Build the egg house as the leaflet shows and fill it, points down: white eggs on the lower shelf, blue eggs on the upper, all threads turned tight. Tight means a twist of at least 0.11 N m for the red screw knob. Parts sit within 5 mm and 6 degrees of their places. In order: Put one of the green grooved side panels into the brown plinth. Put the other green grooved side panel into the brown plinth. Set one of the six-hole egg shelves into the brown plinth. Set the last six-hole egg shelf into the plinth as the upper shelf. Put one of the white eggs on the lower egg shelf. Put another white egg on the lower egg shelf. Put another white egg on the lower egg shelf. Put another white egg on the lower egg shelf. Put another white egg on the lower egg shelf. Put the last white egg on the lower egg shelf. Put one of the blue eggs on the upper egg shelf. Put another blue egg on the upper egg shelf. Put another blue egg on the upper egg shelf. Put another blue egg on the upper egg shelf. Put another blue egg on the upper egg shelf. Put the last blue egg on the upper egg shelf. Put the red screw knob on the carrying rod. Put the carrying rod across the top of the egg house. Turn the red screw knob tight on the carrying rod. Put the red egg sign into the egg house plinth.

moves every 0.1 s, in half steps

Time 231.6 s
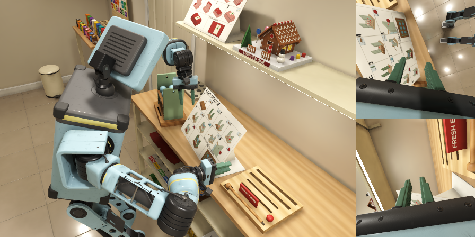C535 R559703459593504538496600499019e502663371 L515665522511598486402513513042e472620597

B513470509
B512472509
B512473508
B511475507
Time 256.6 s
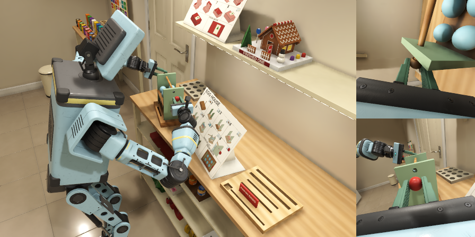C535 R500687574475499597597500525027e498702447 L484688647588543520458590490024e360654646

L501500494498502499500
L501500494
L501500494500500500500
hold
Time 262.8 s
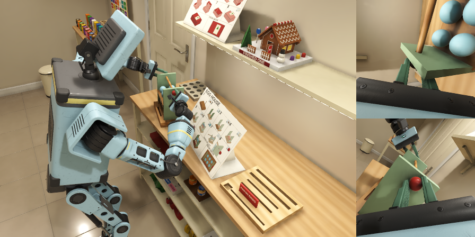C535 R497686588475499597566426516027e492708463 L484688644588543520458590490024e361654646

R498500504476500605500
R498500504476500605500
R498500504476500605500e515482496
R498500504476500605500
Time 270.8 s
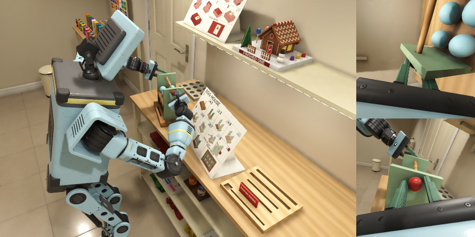C535 R497686589475499597579442520036e493708463 L484688643588543520458590490024e361654646

R498500499525500391500
R500500500524500388500e494504504
R500500500524500388500
R500500500526500389500
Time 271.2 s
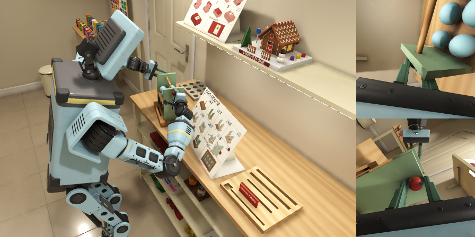C535 R496686589475500597519402505036e491709464 L484688643588543520458590490024e361654646

R500502500526500389500
R500500500526500389500e497502501
R500500500526500389500
R500500500524500388500
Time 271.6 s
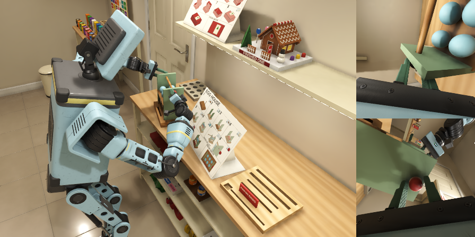C535 R496687589475499597432428482036e489711465 L484688643588543520458590490024e361654646

R497500501524500388500
R500498500526500389500
R500500500526500389500e500502500
R500500500526500389500
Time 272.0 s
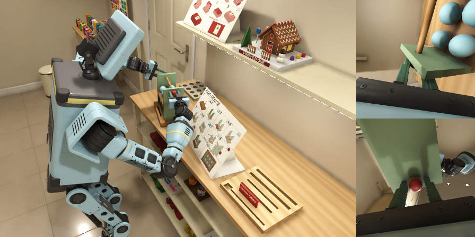C535 R496686589475499597403507475036e488712465 L484688643588543520458590490024e361654646

R500500500526500389500
R500500500525502391500
R500500500526502389500
R500500500524500388500e503498499
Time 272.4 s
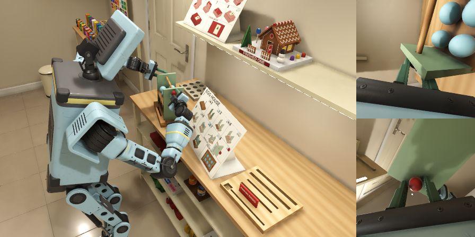C535 R496686589476499597434573484036e487713466 L484688643588543520458590490024e361654646

R500500500524500388500
R500500500526500389500
R500500500526500389500
R500500500523500397500
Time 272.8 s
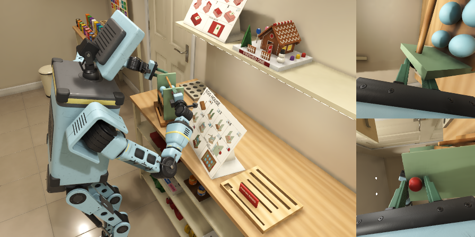C535 R497686589475499597521598506036e487713466 L484688643588543520458590490024e361654646

R500500500516500428500
R500500500508500466480
R500500500502500494500
R500500500497500518500e504496495
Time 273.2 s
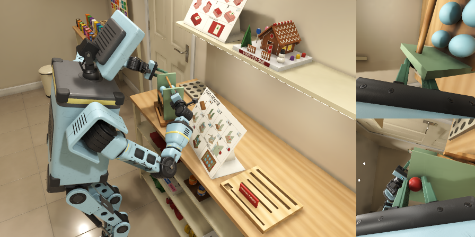C535 R496686589475499597541591511027e486713467 L484688643588543520458590490024e361654646

R500500500486500557500
R501500498477500593500
R500500500475500609500
R500500500475500613500
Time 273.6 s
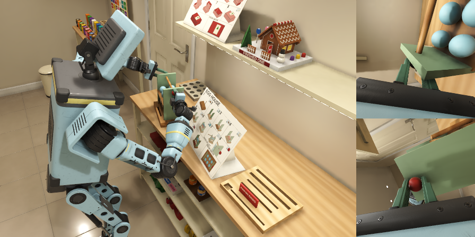C535 R496686589475499597484599497027e487713466 L484688643588543520458590490024e361654646

R500500500473500613500
R500500500474500611500e506494496
R500500500473500613500
R500500500473500613500
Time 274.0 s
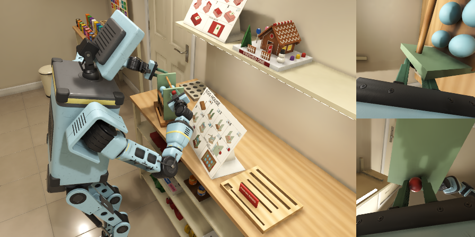C535 R496686589475499597411540477027e488712466 L484688643588543520458590490024e361654646

R500500500473500613500
R500500500476500612500
R500500500476500612500e507496494
R500500500473500613500
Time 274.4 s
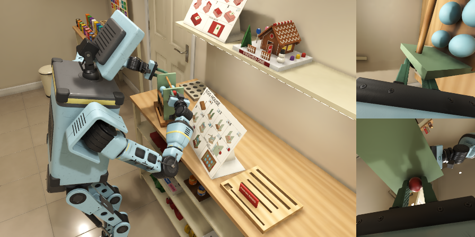C535 R496686589475499597413456477027e488712465 L484688643588543520458590490024e361654646

R500500500473500613500
R500500500473500613500
R500500500473500613500
R500500500473500613500
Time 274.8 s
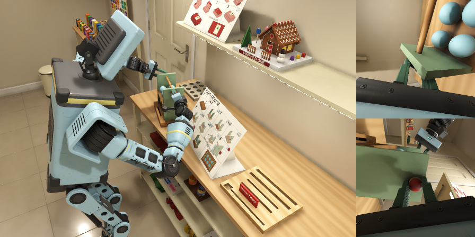C535 R496686589475500597477403494027e489711465 L484688643588543520458590490024e361654646

R500500500476500612500e509492493
R500500500474500611500
R500500500473500613500
R500500500473500613500
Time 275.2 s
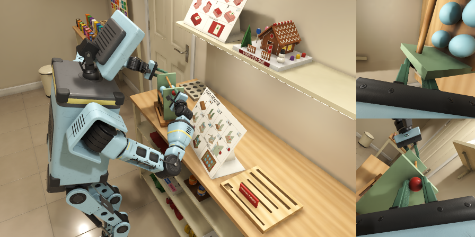C535 R496686589475499597558420514027e491709464 L484688643588543520458590490024e361654646

R500500500473500613500
R500500500473500613500
R500500500476500612500e512486492
R500500500476500612500
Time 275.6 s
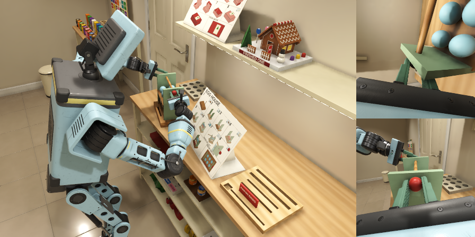C535 R496686589475499597597494525027e493707463 L484688643588543520458590490024e361654646

R500500500473500613500
R500500500476500605500
R500500500485500565500
R500500500494500524500
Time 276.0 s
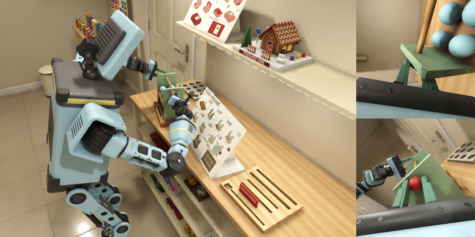C535 R496686589475500597582554521027e496704461 L484688643588543520458590490024e361654646

hold
hold
R500500500501500492510
R500500500505500478500
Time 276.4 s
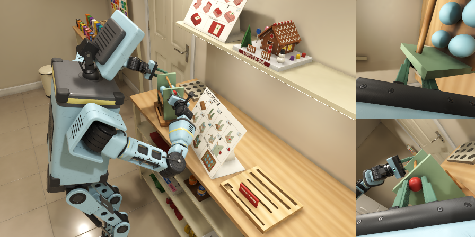C535 R496686589475499597584550522033e496704461 L484688643588543520458590490024e361654646

R500500500514500443500
R500500500521500407500
R500500500525500393500e491510505
R500500500526500389500
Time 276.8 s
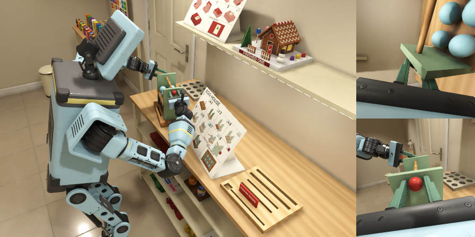C535 R496686589475499597595482524037e494707463 L484688643588543520458590490024e361654646

R500500500526500389500
R500500500524500388500
R500500500524502388500
R500498500526500389500e495506502
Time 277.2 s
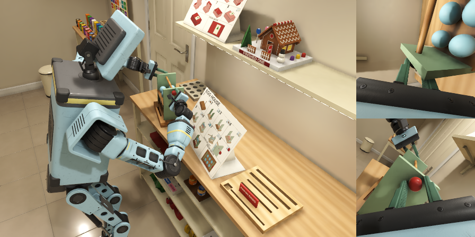C535 R496686589476500597548413512037e491709464 L484688643588543520458590490024e361654646

R498500499526500389500
R500500500526500389500
R500500500524500388500
R500500500524500388500
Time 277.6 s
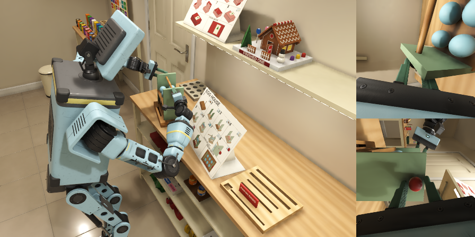C535 R496686589476500597467406491037e489711465 L484688643588543520458590490024e361654646

R498500499525500391500e497500501
R500500500525500391500
R500500500524500388500
R500502500524500388500
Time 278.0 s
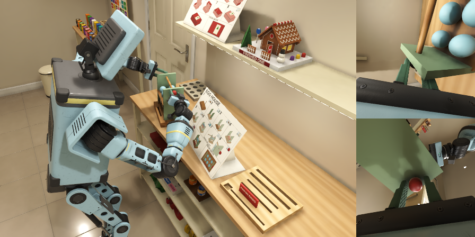C535 R496686589475500597410464477037e488711465 L484688643588543520458590490024e361654646

R500500500526500389500
R500500500526500389500e500502500
R500500500524500388500
R500498500524500388500
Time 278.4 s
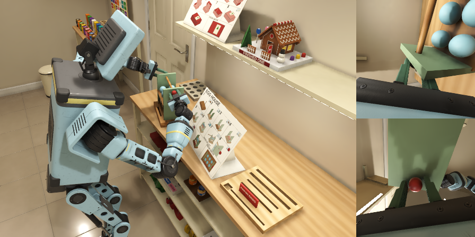C535 R496687589475500597415548478037e488712466 L484688643588543520458590490024e361654646

R500498500526500389500
R500500500525500391500
R500500500525500391500
R500500500526500389500e501498498
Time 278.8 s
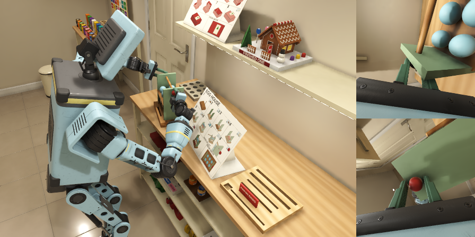C535 R496686589475499597470595493037e487713467 L484688643588543520458590490024e361654646

R500502500526500389500
R500500500524500395500
R500500500516500428500
R500500500508500466480
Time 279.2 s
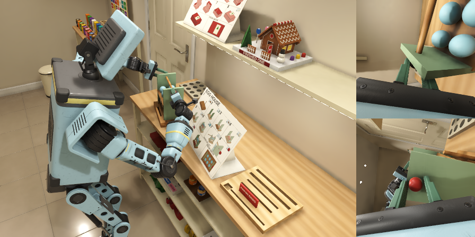C535 R496686589475500597542590511037e487713467 L484688643588543520458590490024e361654646

R500500500502500494500
R500500500497500518500
R500500500486500557500
R500500500477500593500
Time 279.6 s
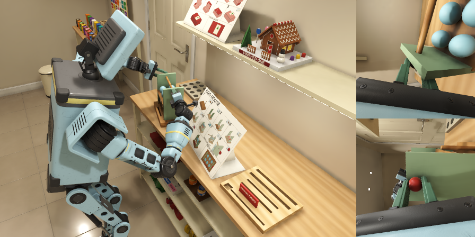C535 R496686589475500597515599504027e487713467 L484688643588543520458590490024e361654646

R500500500475500609500e504496495
R500500500475500613500
R500500500473500613500
R500500500473500613500
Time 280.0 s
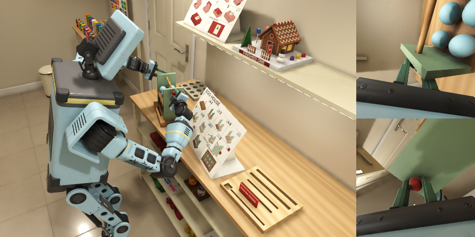C535 R496686589475499597445582486027e487712466 L484688643588543520458590490024e361654646

R500500500474500611500
R500500500474500611500e506496496
R500500500473500613500
R500500500475500613500
